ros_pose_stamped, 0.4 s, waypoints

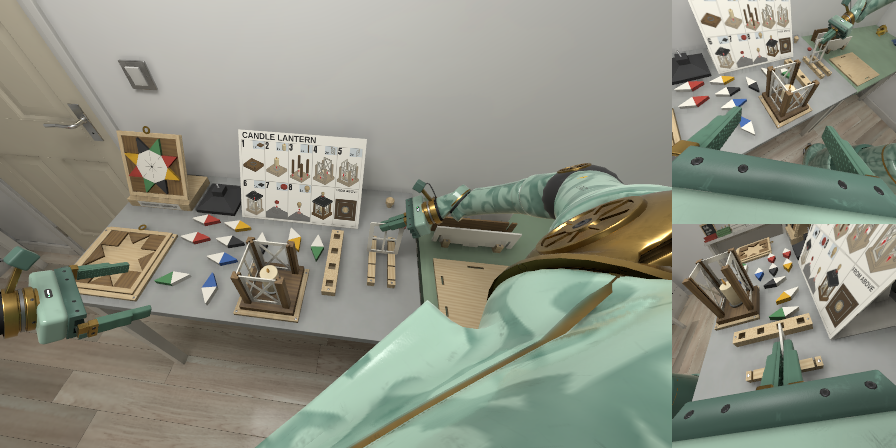R 405 -474 943, 59 61 -53, 70 -71 -4, 2. L 505 99 1085, 7 -81 -58, -100 -8 -1, 110. Base. Head -38 49. Camera 85 -48 1545, 52 -40 -76, -61 -79 0
right_pose: {position: {x: 0.4052, y: -0.4744, z: 0.9425}, orientation: {x: -0.814, y: -0.323, z: -0.440, w: 0.198}}
right_gripper: {position: 0.0022}
left_pose: {position: {x: 0.5054, y: 0.0992, z: 1.0845}, orientation: {x: 0.653, y: -0.602, z: 0.340, w: 0.308}}
left_gripper: {position: 0.1100}
base: {forward: 0.0000, left: 0.0000, turn_left: 0.000}
head: {pan: -0.661, tilt: 0.856}

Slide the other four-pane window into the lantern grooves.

right_pose: {position: {x: 0.4274, y: -0.3902, z: 1.0215}, orientation: {x: -0.877, y: -0.156, z: -0.449, w: 0.078}}
right_gripper: {position: 0.0002}
left_pose: {position: {x: 0.5052, y: 0.0995, z: 1.0847}, orientation: {x: 0.652, y: -0.603, z: 0.340, w: 0.309}}
head: {pan: -0.659, tilt: 0.855}
